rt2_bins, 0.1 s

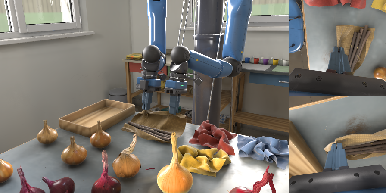R 460 -23 76, 23 0 -97, -4 100 -1, 2. L 443 101 77, 23 0 -97, 97 0 23, 2. Base. Camera 1262 589 452, -75 -58 -31, -60 80 -3

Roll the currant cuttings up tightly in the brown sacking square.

0 123 128 123 128 128 128 247 123 128 123 128 128 128 247 128 128 128
